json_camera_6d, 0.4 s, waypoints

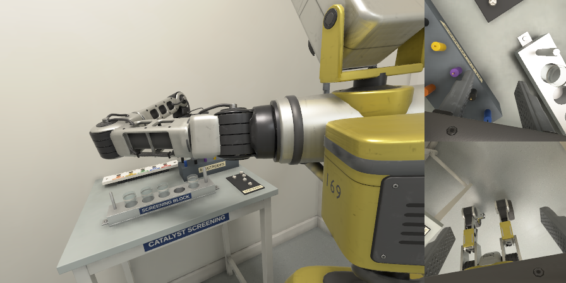R 439 -157 618, 11 96 27, 98 -6 -19, 110. L -56 48 725, 35 92 15, -38 29 -88, 53. Base. Camera 346, -11 -96 -27
{"right": {"position": [0.439, -0.157, 0.618], "rotation": [0.168, -0.288, 0.943, 0.980, -0.058, -0.192], "gripper": 0.110}, "left": {"position": [-0.056, 0.048, 0.725], "rotation": [0.853, -0.251, -0.457, -0.383, 0.293, -0.876], "gripper": 0.053}, "base": [0.000, 0.000, 0.000]}

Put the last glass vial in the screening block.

{"right": {"position": [0.439, -0.156, 0.618], "rotation": [0.168, -0.287, 0.943, 0.980, -0.058, -0.192], "gripper": 0.110}, "left": {"position": [-0.033, 0.003, 0.873], "rotation": [0.904, -0.081, -0.421, -0.381, 0.295, -0.876], "gripper": 0.053}, "base": [0.000, 0.000, 0.000]}
